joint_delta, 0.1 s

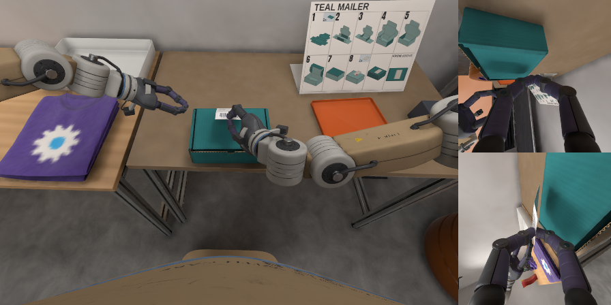R joints 72 19 -113 111 20 -65 -88, 467 8 164, 79 43 -43, -47 -1 -88, 0, tips 0 -5 145, 0 6 145. L joints 80 42 -94 87 -33 7 -25, 530 144 151, 36 -65 -67, 91 40 10, 0, tips 0 5 145, 0 -5 146. Torso joints 535. Base. Head 1 57. Camera 90 3 590, 54 1 -84, 2 -100 0

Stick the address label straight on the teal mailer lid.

R500500498497502503500501t500524485i500466476 L500500500500500500500501t500475485i500537473 B500500500 E499500
